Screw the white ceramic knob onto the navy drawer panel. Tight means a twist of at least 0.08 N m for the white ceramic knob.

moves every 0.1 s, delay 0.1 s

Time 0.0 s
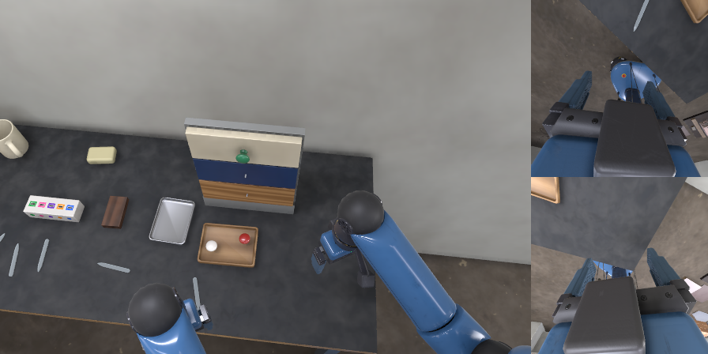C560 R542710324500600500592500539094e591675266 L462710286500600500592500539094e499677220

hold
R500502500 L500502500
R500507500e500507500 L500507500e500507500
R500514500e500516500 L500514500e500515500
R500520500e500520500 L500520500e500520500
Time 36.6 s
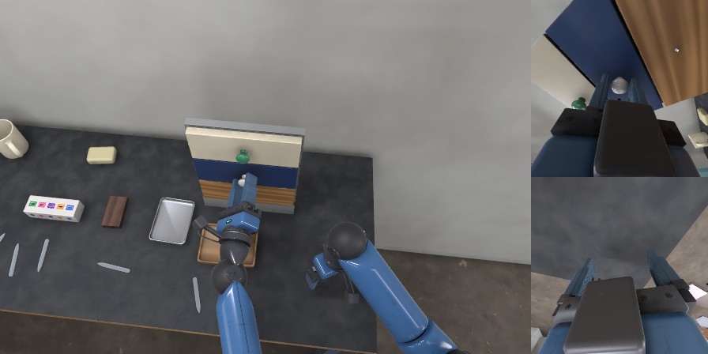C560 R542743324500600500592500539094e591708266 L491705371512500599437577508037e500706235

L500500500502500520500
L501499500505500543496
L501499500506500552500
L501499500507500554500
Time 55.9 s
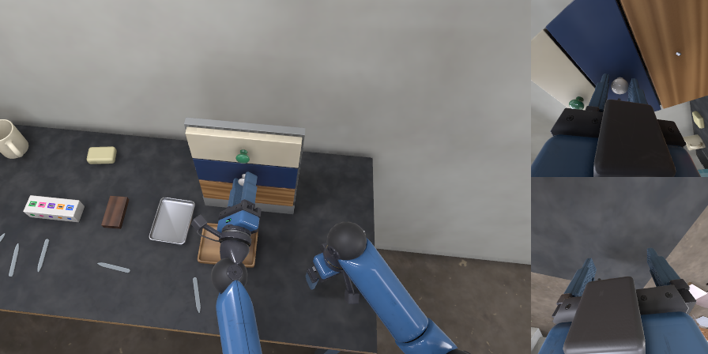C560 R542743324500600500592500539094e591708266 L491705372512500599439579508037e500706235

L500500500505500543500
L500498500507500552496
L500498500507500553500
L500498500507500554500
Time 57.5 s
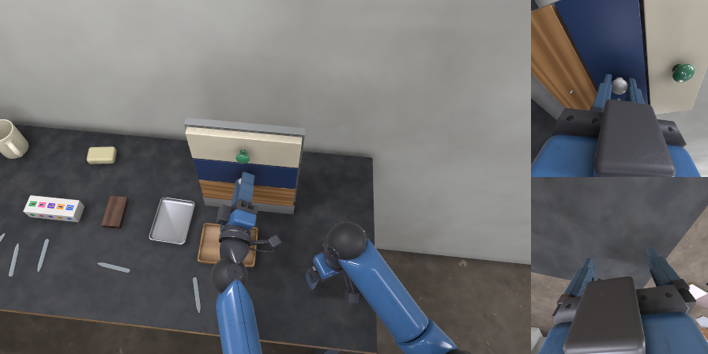C560 R542743325500600500592500539094e591708266 L491705372512501599551414494029e500706235

L500498499507500553500
L500498499507501553500
L500498499507501554500
L500498499507500554500
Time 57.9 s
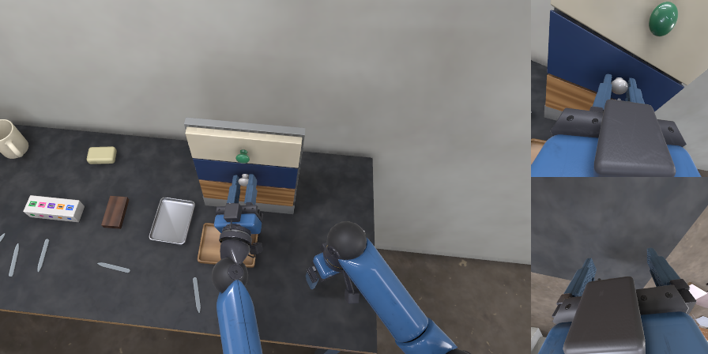C560 R542743325500600500592500539094e591708266 L491705372512500599597480489029e500706235

L500498499507500554500
L500499499507500553500
L500499499507500553500
L500499499507500554500
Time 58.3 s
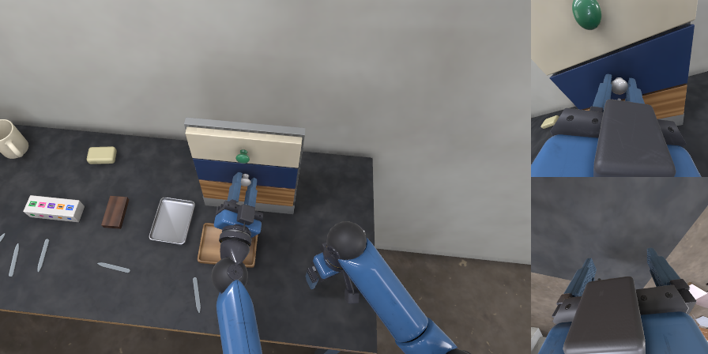C560 R542743325500600500592500539094e591708266 L491705372512500599580559490029e500706235

L500499499507500554500
L500499499506500553500
L500498499506500550500
L500498499504500531500
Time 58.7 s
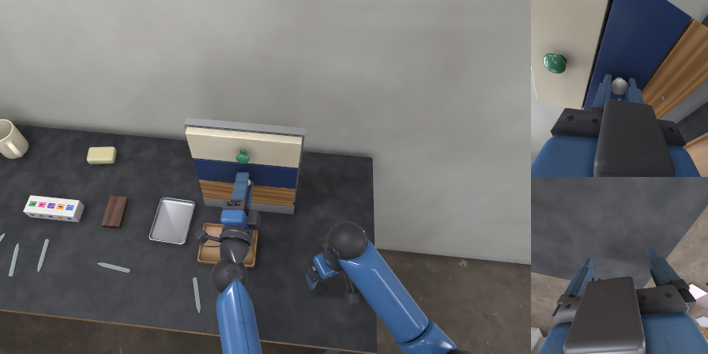C560 R542743325500600500592500539094e591708266 L491705372512500599511599498029e500706235

hold
L500498499501500501500
hold
hold
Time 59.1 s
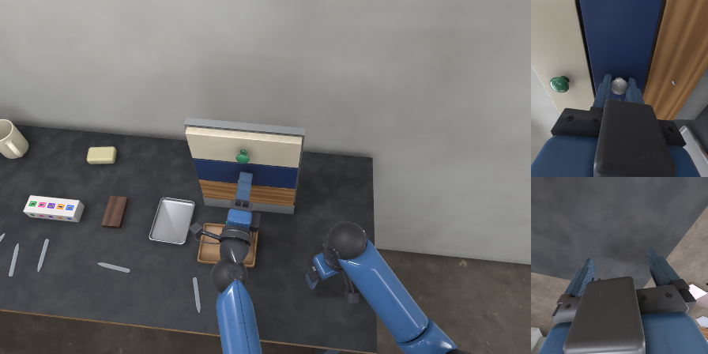C560 R542743325500600500592500539094e591708266 L491705372512500599484599502029e500706235

L500498499500500498514
L500498500500500493508
L500498500498500475500
L500498500495500457500
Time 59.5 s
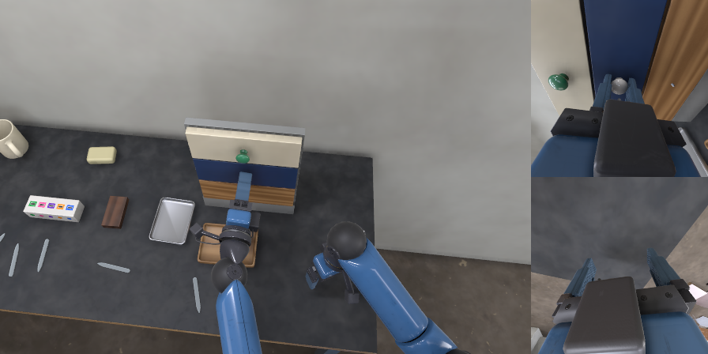C560 R542743324500600500592500539094e591708266 L491705372512500599494600501029e500706235

L500499500494500449500
L501501499494500447500
L501501499494500447500
L500500500494500447500
